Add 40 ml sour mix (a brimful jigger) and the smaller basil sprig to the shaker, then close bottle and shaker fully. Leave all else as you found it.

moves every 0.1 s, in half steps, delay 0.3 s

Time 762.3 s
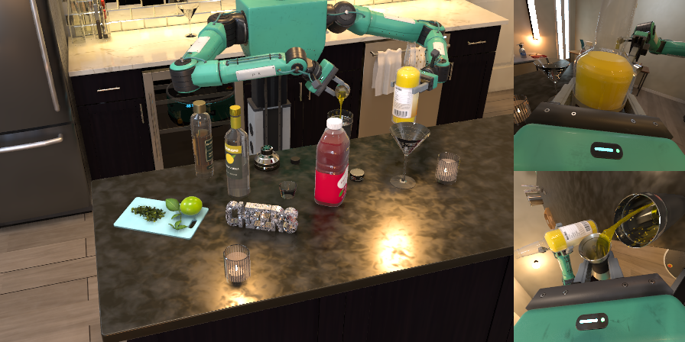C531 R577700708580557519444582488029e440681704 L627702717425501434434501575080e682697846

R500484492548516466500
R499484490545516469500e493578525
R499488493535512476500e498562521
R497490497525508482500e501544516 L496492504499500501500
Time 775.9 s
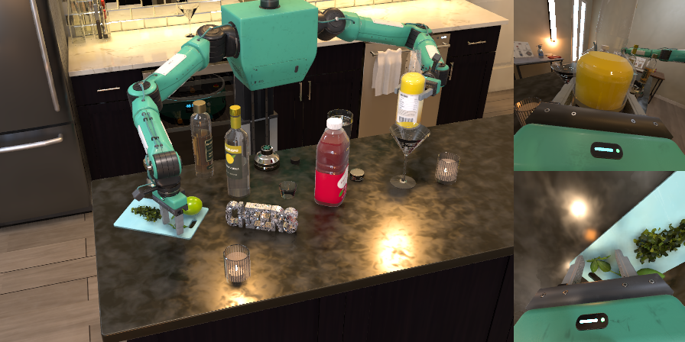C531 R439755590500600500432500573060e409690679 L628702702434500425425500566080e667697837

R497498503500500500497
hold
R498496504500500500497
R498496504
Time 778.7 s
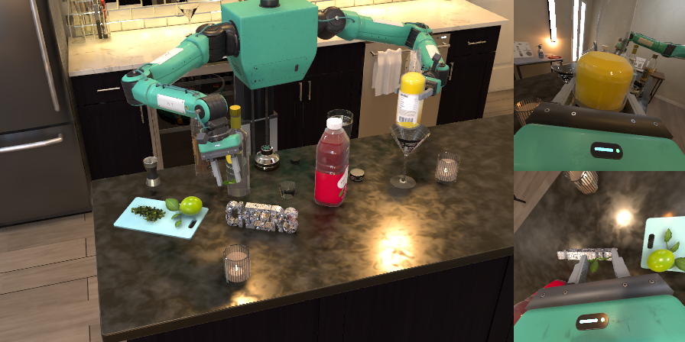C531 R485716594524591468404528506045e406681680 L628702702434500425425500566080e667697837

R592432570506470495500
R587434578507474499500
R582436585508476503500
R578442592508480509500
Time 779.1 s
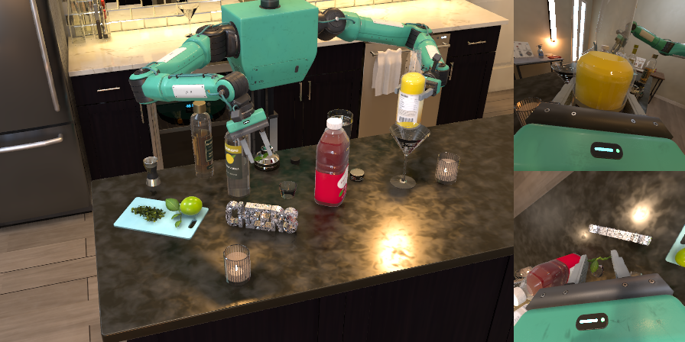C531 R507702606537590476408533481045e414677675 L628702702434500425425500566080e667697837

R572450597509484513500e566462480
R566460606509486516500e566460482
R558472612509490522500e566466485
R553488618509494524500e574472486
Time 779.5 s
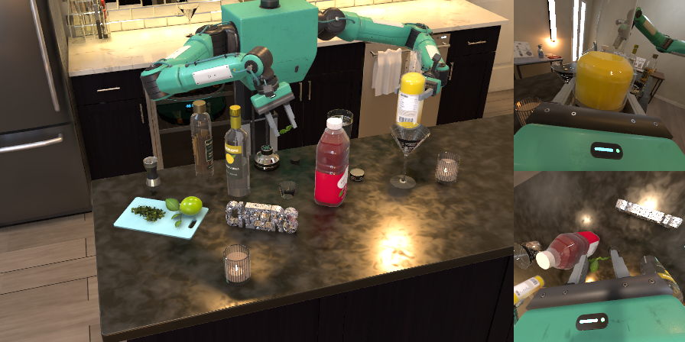C531 R527689626535593489410530468045e427670670 L628702702434500425425500566080e667698837

R544510618506498527500e574478488
R537532616506502527500e568488491
R532552610508504526500
R525564600508506523500
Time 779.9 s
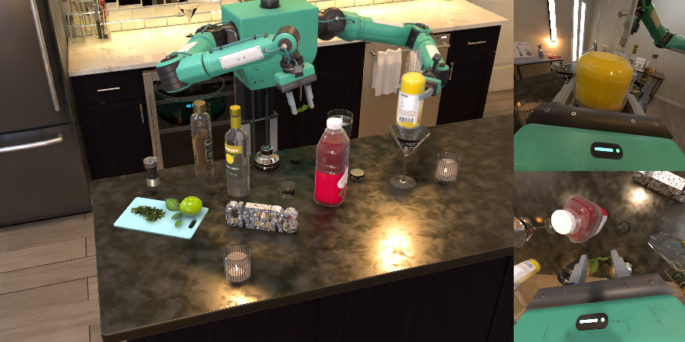C531 R539687650519598495408516465045e441664667 L628702702434500425425500566080e667698837

R514556577505506517500
R507538551504504510500
R499516525
R497504511501500501500
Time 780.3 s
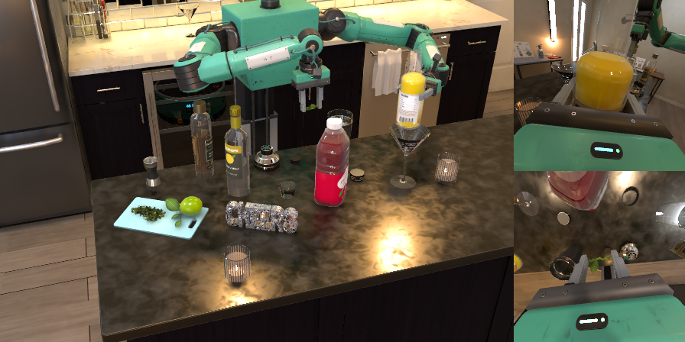C531 R545699670502600499405501469045e453665666 L629702702434500425425500566080e667698837

hold
R496498501
hold
hold
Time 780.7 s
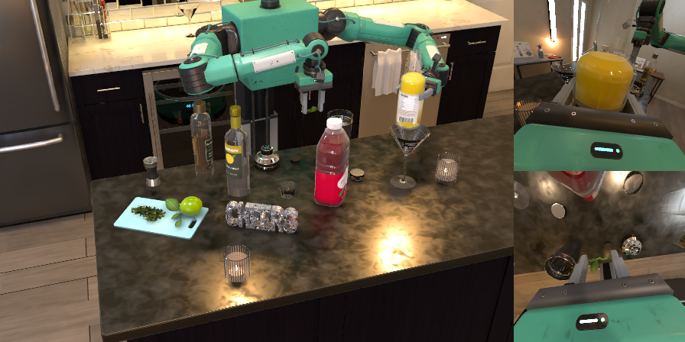C531 R546701673500600500405500470045e454666666 L628702702434500425425500566080e667697837

hold
R493498501
hold
hold
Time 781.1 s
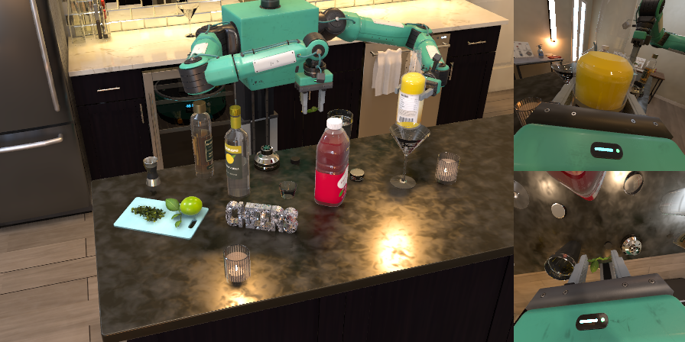C531 R546701673500600500405500470045e454666666 L629702702434500425425500566080e667697837

hold
hold
B497507499
B490520497
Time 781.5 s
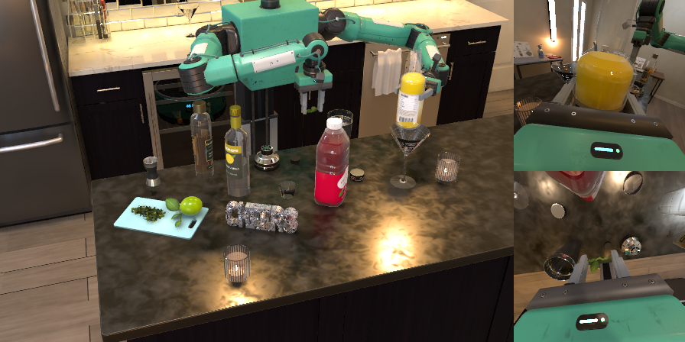C531 R546701673500600500405500470045e454666666 L628702702434500425425500566080e667697837

B483534495
R505494514 B479545495
B476551494
B474553494
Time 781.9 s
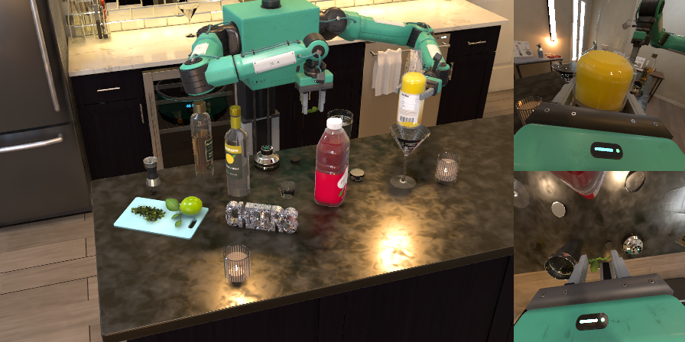C531 R548702677500600501404500470045e458666673 L631702706433500426426500567080e672697843

B476550494
B480542495
B485530496
B492516498
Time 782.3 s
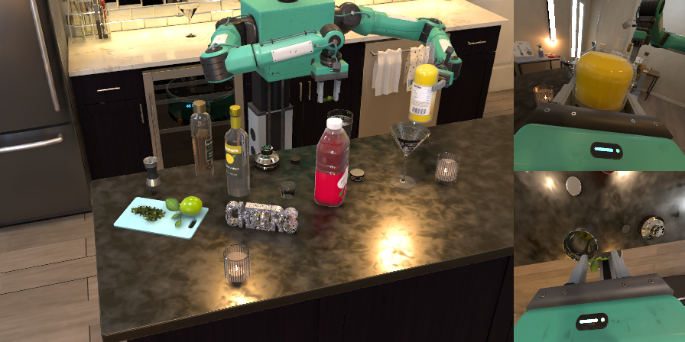C531 R562701695500600500404499472045e468666687 L646702723432500426426500568080e684697854

hold
hold
hold
hold
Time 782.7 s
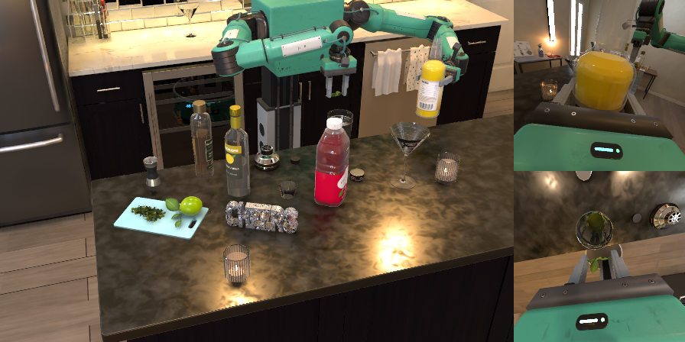C531 R568701703500600500404500473045e476666699 L652702730432500427427500568080e695698863

hold
hold
hold
hold
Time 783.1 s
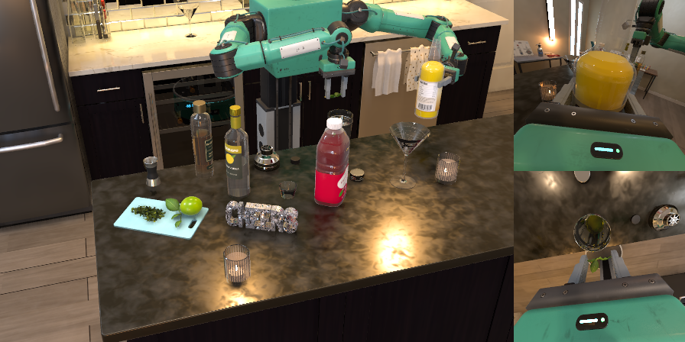C531 R568701702500600500404500473045e477666698 L652702729432500427427500568080e694697863

hold
hold
R500504494500500500495
R505512485
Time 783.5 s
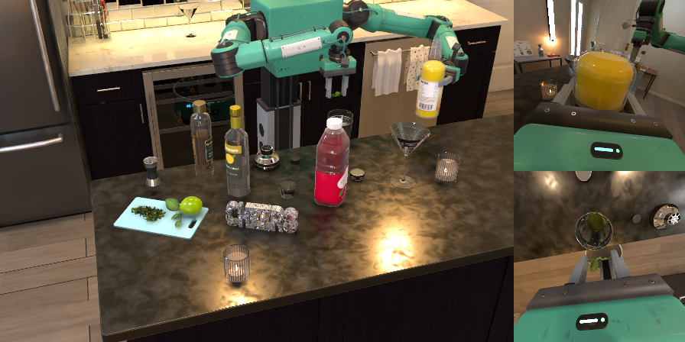C531 R568701702500600500404500473045e476666699 L652702729432500427427500568080e694698863

R510526466
R514536451
R511542454
R508540468
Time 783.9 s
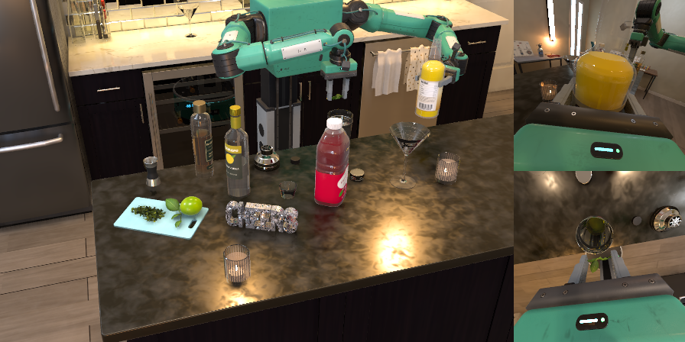C531 R570704698499600500404499472044e478668698 L652702729432500427427500568080e694697863

R502528485
R499516499499500499516
R496506504
hold
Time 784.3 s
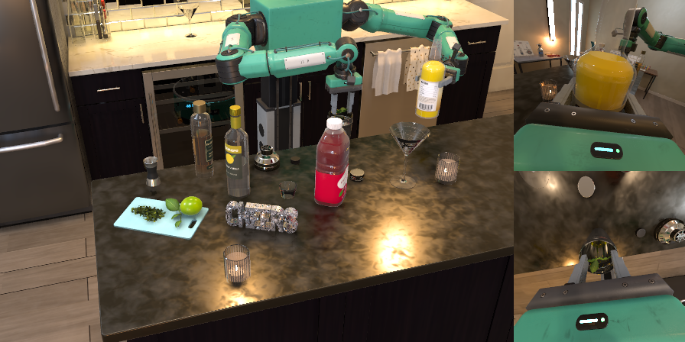C531 R572713690499600501404500473044e480672698 L652702729432500427427500568080e694697863

hold
hold
hold
hold
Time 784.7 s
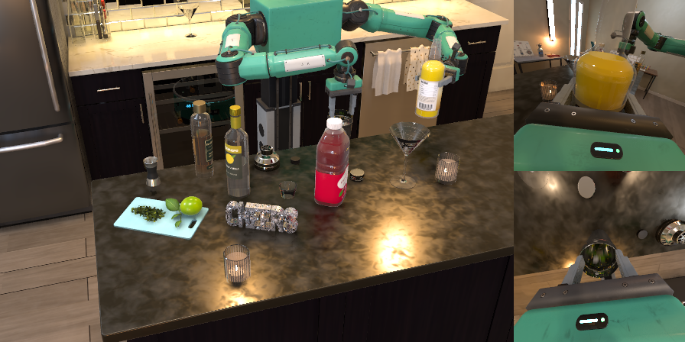C531 R572714691500600500404500473060e480673698 L652702729432500427427500568080e694697863

hold
hold
hold
R497496503
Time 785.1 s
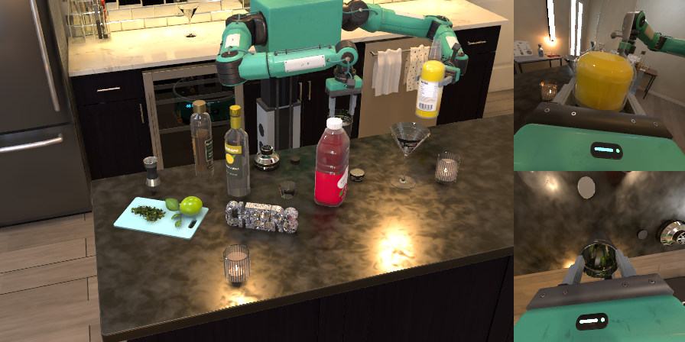C531 R573714691500600500404500473060e480673698 L652702729432500427427500568080e694697863

hold
R496498504
hold
hold
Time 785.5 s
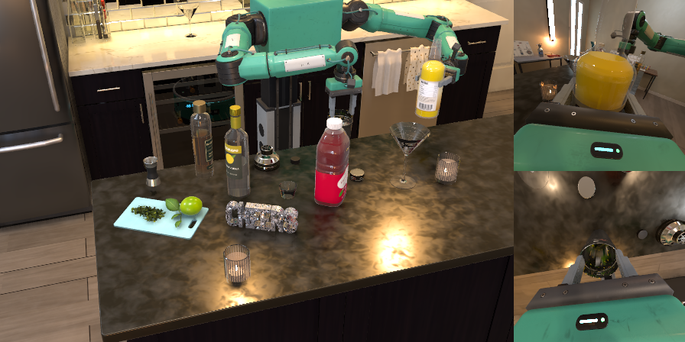C531 R573713691500600500404500473060e480673698 L652702729432500427427500568080e694697863

R496494501
R496478501
R490460501500504500500
R465444495499522499500e477472502
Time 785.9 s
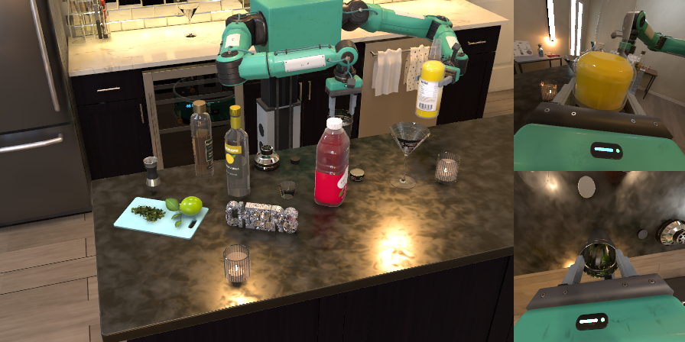C531 R573713691500600500404500473060e480673698 L652702729432500427427500568080e694697863

R433444484497544497496e445472505
R402468477499568496500e413488510
R386504478499582496496e399510515
R390540485500586497500e400522519
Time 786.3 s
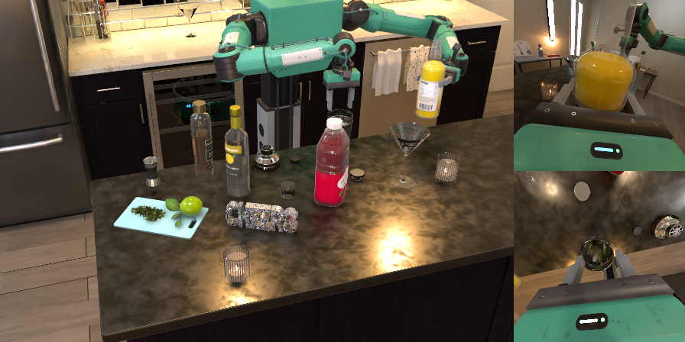C531 R567704689501600499401501488057e474668699 L652702729432500427427500568080e694697863

R402570498500584497500
R425592513501576499500
R444602525503570500500
R468606533504560502500
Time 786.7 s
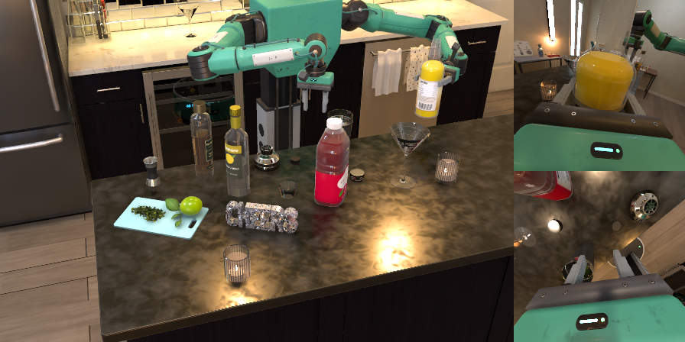C531 R545711685503600498412504546053e452672703 L652702729432500427427500568080e694697863

R486604535504550504500
R498582530503536506500e511530498
R504552521500522503500
R501524513
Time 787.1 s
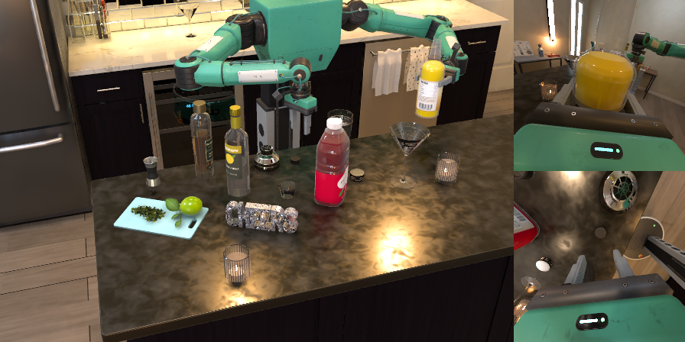C531 R538733691502600500440501580053e444682706 L652702729432500427427500568080e694697863

R498508507500502500500
hold
R496496501
hold
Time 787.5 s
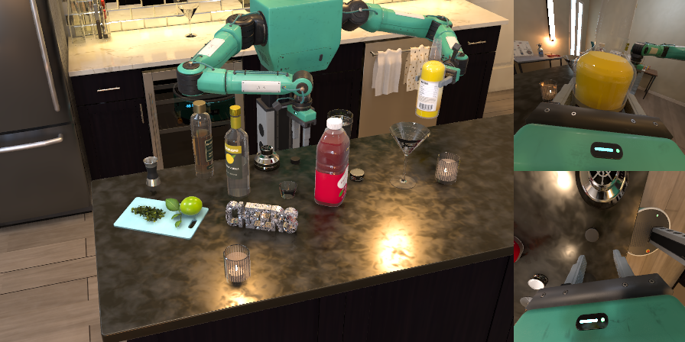C531 R539741693500600500449500586053e445685706 L652702729432500427427500568080e694697863

hold
hold
hold
hold
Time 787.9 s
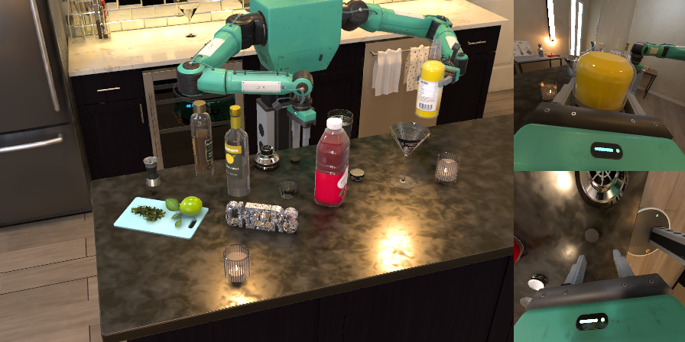C531 R538740693500600500449500586053e445684706 L652702729432500427427500568080e694697863

hold
hold
hold
hold
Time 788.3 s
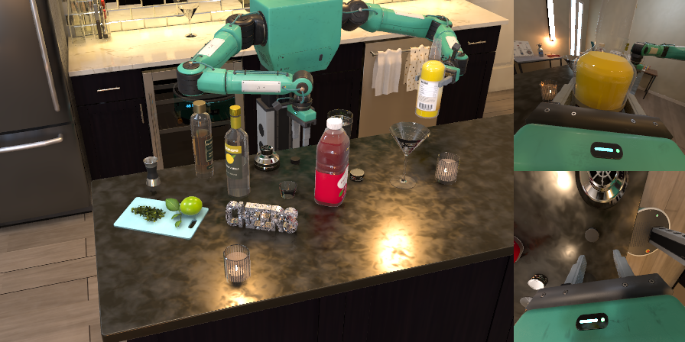C531 R538740693500600500449500586053e445684706 L652702729432500427427500568080e694697863

hold
hold
hold
hold
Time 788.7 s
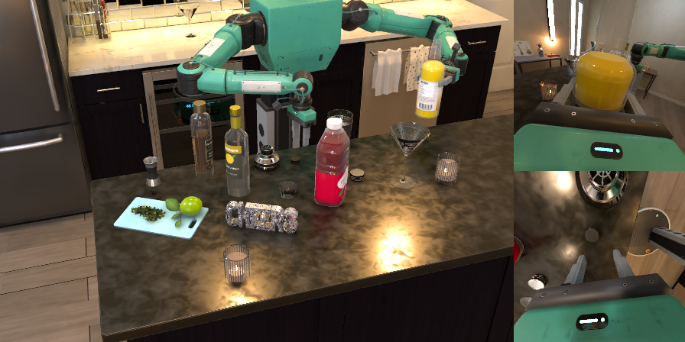C531 R538740693500600500449500586053e445684706 L652702729432500427427500568080e694697863

hold
hold
hold
hold
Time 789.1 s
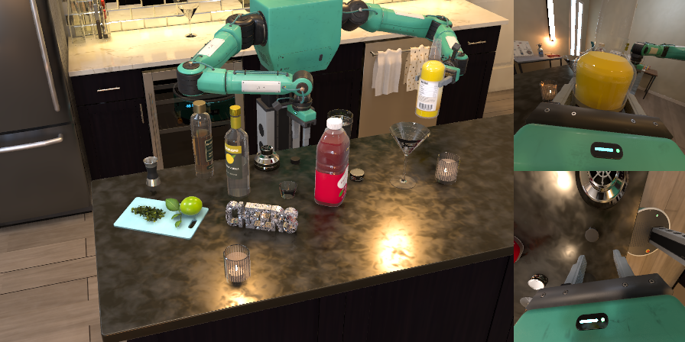C531 R538740693500600500449500586053e445684706 L652702729432500427427500568080e694697863

hold
hold
hold
hold
